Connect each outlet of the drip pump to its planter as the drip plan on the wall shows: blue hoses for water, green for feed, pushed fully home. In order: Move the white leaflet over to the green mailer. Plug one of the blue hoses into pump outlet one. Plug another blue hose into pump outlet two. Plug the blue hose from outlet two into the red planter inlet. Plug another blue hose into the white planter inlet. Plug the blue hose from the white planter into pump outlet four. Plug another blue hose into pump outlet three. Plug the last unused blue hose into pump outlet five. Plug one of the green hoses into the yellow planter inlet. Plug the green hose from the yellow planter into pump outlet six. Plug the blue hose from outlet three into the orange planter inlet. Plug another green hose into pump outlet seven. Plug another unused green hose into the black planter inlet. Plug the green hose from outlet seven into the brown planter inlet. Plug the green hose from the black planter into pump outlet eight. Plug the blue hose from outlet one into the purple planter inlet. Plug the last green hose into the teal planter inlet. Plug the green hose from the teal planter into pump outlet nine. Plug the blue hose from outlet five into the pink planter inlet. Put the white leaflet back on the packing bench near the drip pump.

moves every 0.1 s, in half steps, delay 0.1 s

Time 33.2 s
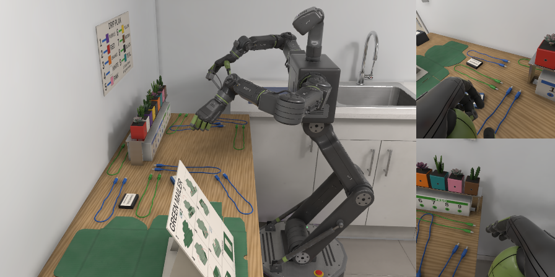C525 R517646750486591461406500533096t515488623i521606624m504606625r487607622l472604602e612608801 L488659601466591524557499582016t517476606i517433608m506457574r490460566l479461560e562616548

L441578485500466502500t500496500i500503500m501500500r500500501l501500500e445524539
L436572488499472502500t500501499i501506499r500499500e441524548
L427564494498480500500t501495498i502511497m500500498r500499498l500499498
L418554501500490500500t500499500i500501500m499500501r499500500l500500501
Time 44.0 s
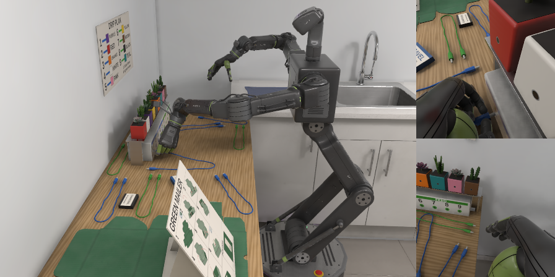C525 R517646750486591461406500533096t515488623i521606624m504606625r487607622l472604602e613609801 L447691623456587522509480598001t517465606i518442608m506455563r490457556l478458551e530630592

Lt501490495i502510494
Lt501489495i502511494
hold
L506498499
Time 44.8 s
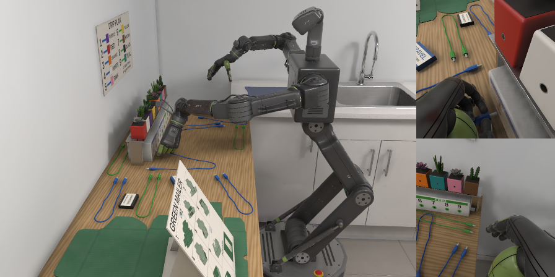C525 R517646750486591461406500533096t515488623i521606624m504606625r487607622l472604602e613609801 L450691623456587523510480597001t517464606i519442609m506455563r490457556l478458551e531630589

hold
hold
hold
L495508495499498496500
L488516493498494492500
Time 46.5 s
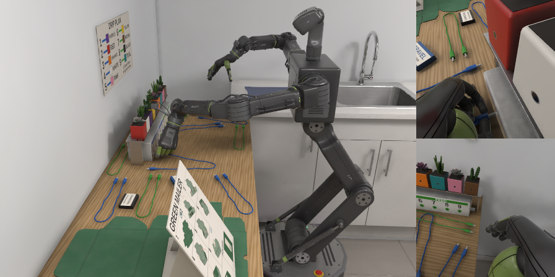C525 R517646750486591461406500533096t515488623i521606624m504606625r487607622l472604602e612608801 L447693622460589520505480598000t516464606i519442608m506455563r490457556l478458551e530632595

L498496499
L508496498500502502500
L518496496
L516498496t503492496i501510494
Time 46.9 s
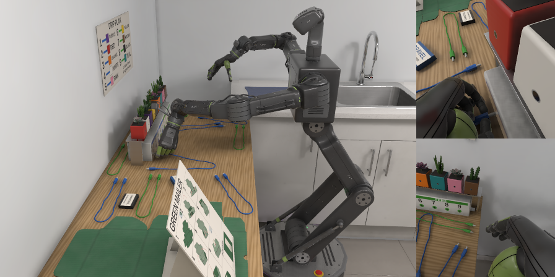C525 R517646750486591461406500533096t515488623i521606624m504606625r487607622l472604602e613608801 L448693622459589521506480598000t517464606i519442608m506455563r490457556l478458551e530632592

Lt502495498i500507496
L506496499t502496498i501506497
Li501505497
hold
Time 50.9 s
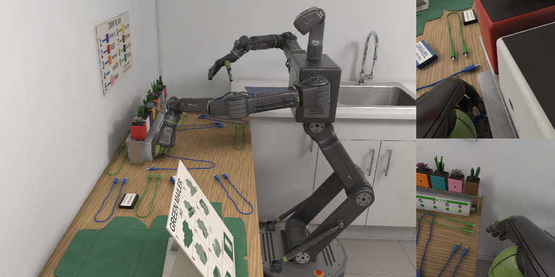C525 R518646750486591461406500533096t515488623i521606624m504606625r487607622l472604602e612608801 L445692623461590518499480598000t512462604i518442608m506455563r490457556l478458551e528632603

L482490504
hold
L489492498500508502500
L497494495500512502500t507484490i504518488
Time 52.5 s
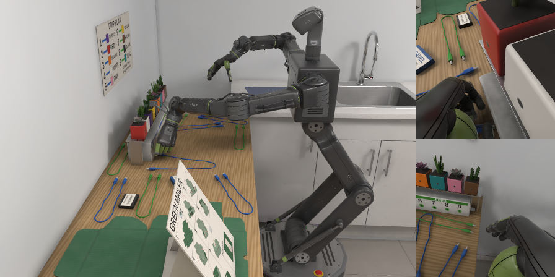C525 R517646750486591461406500533096t515488623i521606624m504606625r487607622l472604602e613609801 L447690623460589522507480598010t517470606i517434607m506456573r490460565l479461559e530630593

Lt500499500i500501500m500500501r500500501l500500501
L506496499t500503501i500499501
Lm500500502
Lm500500501
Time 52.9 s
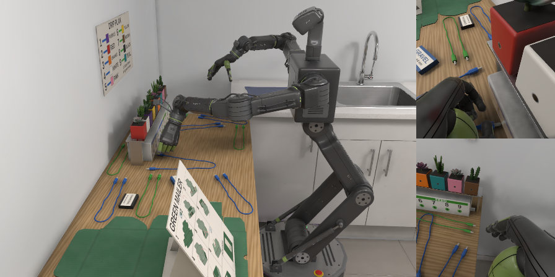C525 R517646750486591461406500533096t515488623i521606624m504606625r487607622l472604602e613609801 L449689623459589522509480598008t518470606i518436607m506456574r490460566l478461560e530630591

L501500498500502500500
L504504501492512502500e501494498
L505510505482522504500
L505512505477528505500
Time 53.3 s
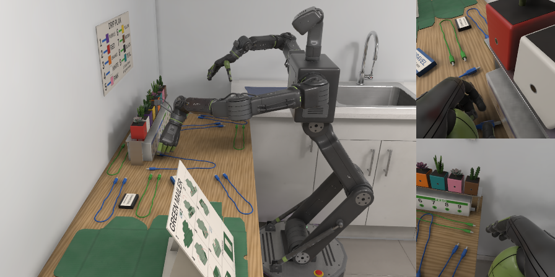C525 R517646750486591461406500533096t515488623i521606624m504606625r487607622l472604602e613609801 L449690623460589520517486598009t518470606i518436607m506457574r490460566l478461560e530629590

L505514505479528505500
L505520503484520504500
L504524501490510502500
L502526500
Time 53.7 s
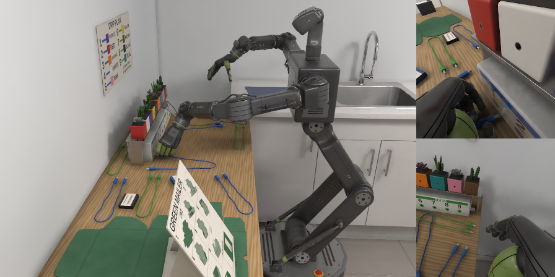C525 R517646750486591461406500533096t515488623i521606624m504606625r487607622l472604602e613609801 L450695625460591515532499595009t518470606i518436607m506457574r490460566l478461560e531631590

L501522498
L501512498
hold
Li499500501
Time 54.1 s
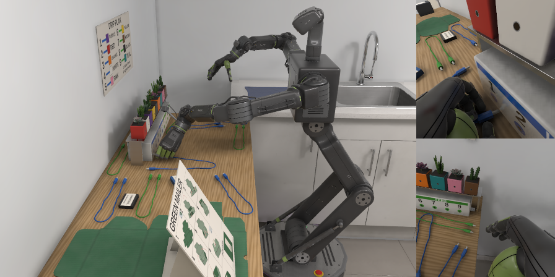C525 R517646750486591461406500533096t515488623i521606624m504606625r487607622l472604602e613609801 L449697624460590515532499595009t518470606i518436607m506457574r490460566l478461560e531632591

Lt499500501
Lt500496501i500504501
L504508499
Lt500496500i501505500
Lt499497500i500505500
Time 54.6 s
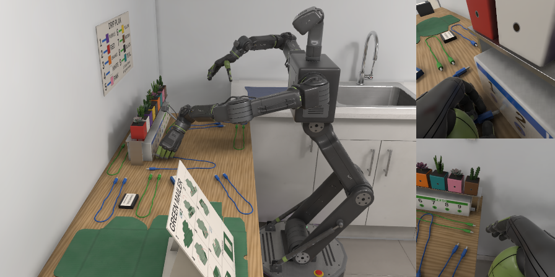C525 R517646750486591461406500533096t515488623i521606624m504606625r487607622l472604602e612608801 L449697624460590514532499595004t518467606i518439608m506457574r490460566l478461560e531632591

Li500505500
Lt499501500i500501500
Lt500497498i501504498m500500498r500500498l501499498
Lt500492496i501507496m500500497r500500497l501500497
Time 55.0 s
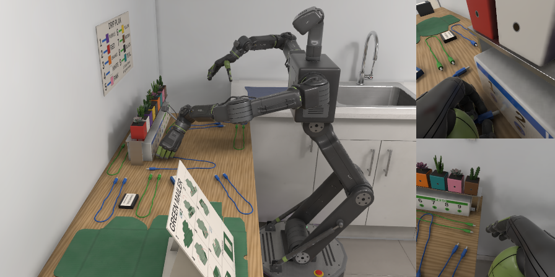C525 R517646750486591461406500533096t515488623i521606624m504606625r487607622l472604602e612608801 L449697624460590514532499595002t518467606i519442607m507457574r490460565l479461559e531632591

L504504499t500491496i501508496m500500497l501500497
L503494497t500490496i501509496m500500497r500500497l501500497
L503484497i502509496m500500497r500500497
L503474495502498500500t501492497i502508497m500500497l500500498
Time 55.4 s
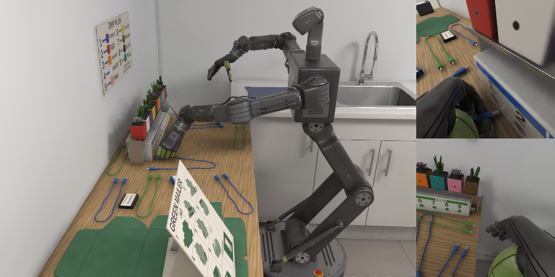C525 R517646750486591461406500533096t515488623i521606624m504606625r487607622l472604602e613609801 L449697624460591514532499595000t518465605i519443607m507456570r490460562l479461556e531632591

L507472494506496499500t501495498i501505498m500500497r500499497l500500498e500480492
L514478491514490497500t501496498i500504498m500500497l500500498
L522488487519484495500m500500497r500499497l500499498
L525494486523482495500m500500497l500499498
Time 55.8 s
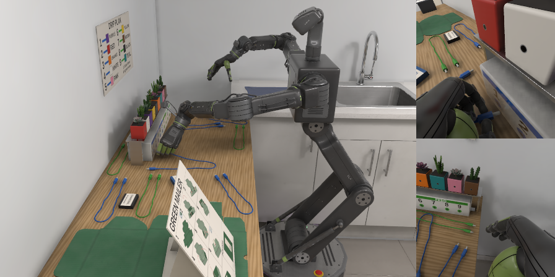C525 R517646750486591461406500533096t515488623i521606624m504606625r487607622l472604602e613609801 L451692623461590518527492596001t518466606i519443607m507456566r490459559l479461553e532629587

L524496486521482495500t500496498r500499498
L515498492514488497500m500499498l500499499
hold
Lm500499499r500499499l500499499
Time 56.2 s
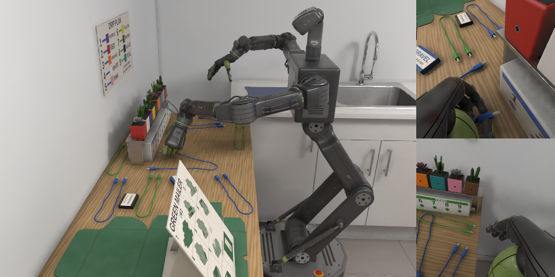C525 R517646750486591461406500533096t515488623i521606624m504606625r487607622l472604602e613609801 L455692622461588526516479596001t518466606i519443607m507456563r490458557l478459552e533630583

hold
hold
L494498499501492498500
L484496502501484496500
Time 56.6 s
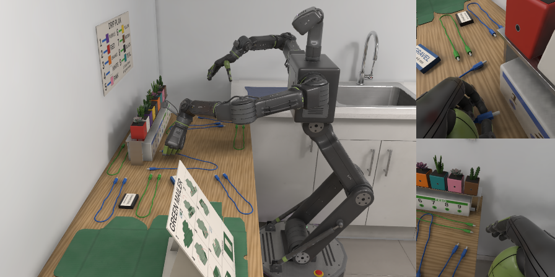C525 R517646750486591461406500533096t515488623i521606624m504606625r487607622l472604602e613609801 L455692622461589525516479597002t518466606i519443607m507455563r490457556l478458551e533630584

L479496505499480494500
L478498503499480496500
L484498502500488498500
L492496500
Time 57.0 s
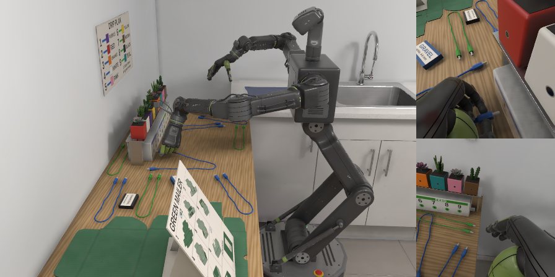C525 R517647750486591461406500533096t515488623i521606624m504606625r487607622l472604602e613609801 L449692623461590519501479598002t518466606i519443607m507455563r490457556l478458551e530631594

L496490499
L498486500
L500496498
L499508496500498500500t501496498
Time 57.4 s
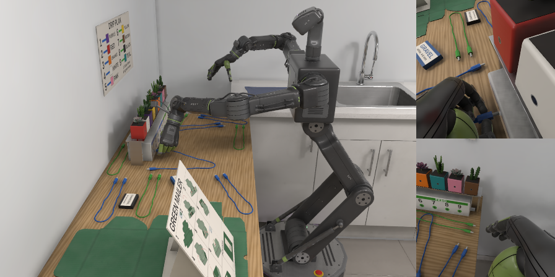C525 R517646750486591461406500533096t515488623i521606624m504606625r487607622l472604602e613609801 L449690623461590519501479598002t518466606i519443607m507455563r490457556l478458551e529630595

L497506497
L498496499
L498492500
Lt502494498i501506497
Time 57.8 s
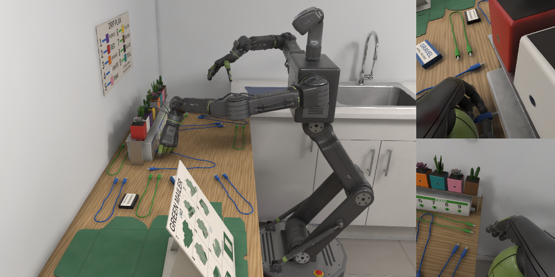C525 R517646750486591461406500533096t515488623i521606624m504606625r487607622l472604602e613609801 L448691623461590519500479598002t518466606i519443607m507455563r490457556l478458551e529631596

Li501507497
L500498498t502492497i502508496
Lt502489494i502510494
L496498501500496500500t503482490i504517489m500500501r500500501l501500501
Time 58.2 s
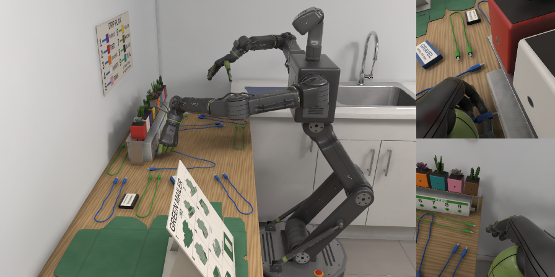C525 R517646750486591461406500533096t515488623i521606624m504606625r487607622l472604602e613609801 L448691623461590519500479598001t518465606i519443607m507455563r490457556l478458551e529631596

L490498502500494500500t503478486i504520485
L488498503t504477486i505521485r499500500
L488498503500498500500m500500499
L486496501500498502500l500500499
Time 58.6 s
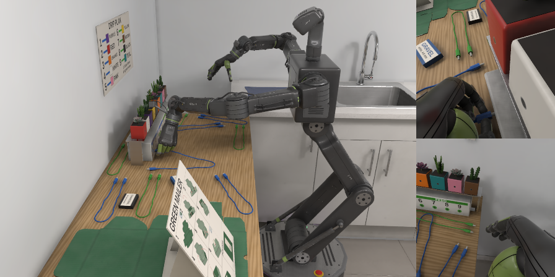C525 R517646750486591461406500533096t515488623i521606624m504606625r487607622l472604602e612609801 L447691623461590517497480598000t517464605i518443608m507455564r490457557l479458552e528631600

L484496502i505522484
L482496502
L481496505
L481494505
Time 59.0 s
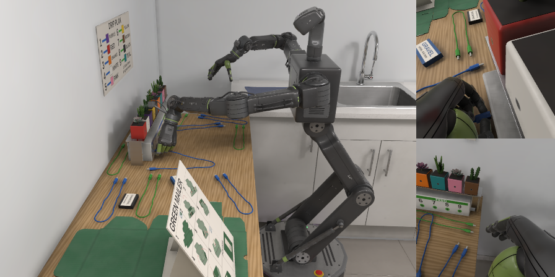C525 R517646750486591461406500533096t515488623i521606624m504606625r487607622l472604602e612608801 L446691623461590517495480598000t516464605i518442608m507455563r489457556l478458551e528631602

L483492506
hold
L489490505
L496492501500508502500
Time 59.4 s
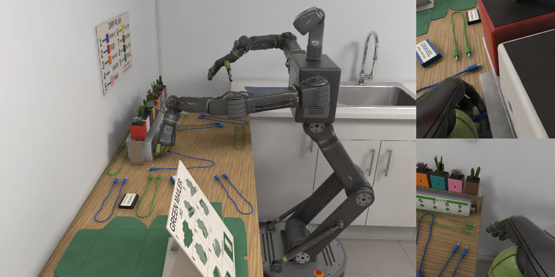C525 R517646750486591461406500533096t515488623i521606624m504606625r487607622l472604602e612608801 L445691624460590517495480598000t516463605i518442608m507455563r489457556l478458551e528631603

L503494495502512501500t504484490i504518489
L503494495502508500500t501494497i501507497
Lt499501500i500499500
L502494500t499503500i499497500
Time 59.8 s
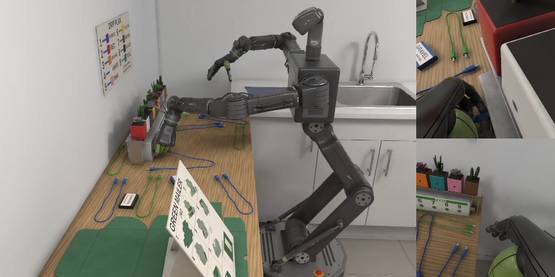C525 R517646750486591461406500533096t515488623i521606624m504606625r487607622l472604602e613609801 L445691623461590520501479598001t516464606i518442608m507455563r489457556l478458551e528631598

Lt500505500i500495500
Lt501506501i499495499m500501505r500500502l500501504
Lt502504500m500501506r500502506l500501503
Lm500500506r500501505l501502506
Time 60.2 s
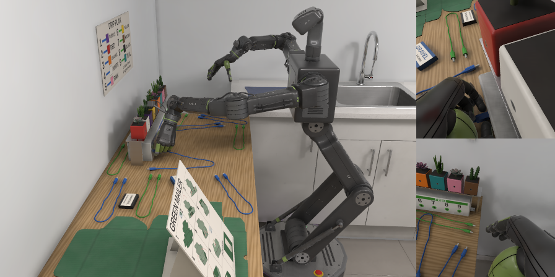C525 R517646750486591461406500533096t515488623i521606624m504606625r487607622l472604602e613609801 L445691624461590520501479598009t516470606i518436608m507456567r490458559l478459554e529631598

L503498497500502500500t501500500m500500506r500500502l501501503
L507494496499504502500i500501500m500500505r500500502l500500503e502492489
L514492497499508504500m500500504r500500502l500500502e506488474
L518490496501510504500
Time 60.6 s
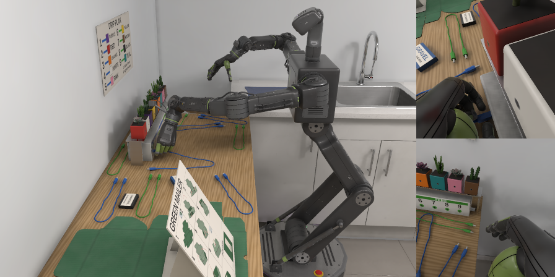C525 R517646750486591461406500533096t515488623i521606624m504606625r487607622l472604602e613609801 L447690623460589521506480598009t517470606i518436608m507456573r490459563l478460558e529629595

L518490496501510504500r500500502l501500501
L511494495l501500501
Lr500500502
Lr500501501
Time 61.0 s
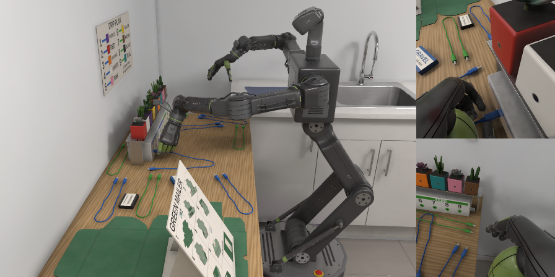C525 R517646750486591461406500533096t515488623i521606624m504606625r487607622l472604602e613609801 L449689623460589522509480597009t517470606i518436608m507456574r490459565l479461559e530629591

Lr500501501
L508494498
L532480495500508502500
L560466492497518503500
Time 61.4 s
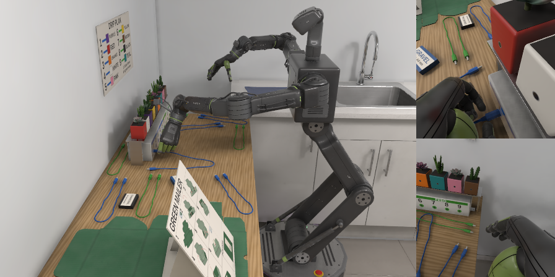C525 R517647750486591461406500533096t515488623i521606624m504606625r487607622l472604602e613609801 L451687623460589523511480597009t517470606i518436608m507456574r490460566l479461559e531628587

L584458489489530505500
L596458488483540506500e540468417
L599460483481546506500e547468419
Re498494499 L594464478483548506500e555474419
